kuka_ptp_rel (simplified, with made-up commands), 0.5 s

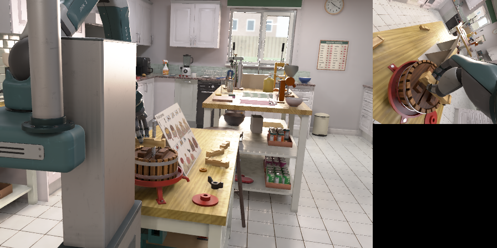R joints 107 35 129 -22 -20, -75 -449 207, -20 3 -98, -3 -100 -3, 18, tips 15 31 124, 21 64 125, 4 64 125. Torso joints 811. Base. Camera -376 733 531, 11 -97 -21, -99 -12 4

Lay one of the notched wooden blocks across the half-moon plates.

PTP_REL {A1 0.40, A2 1.58, A3 -1.00, A4 -0.52, A5 -0.25}
GRIP(2.9)
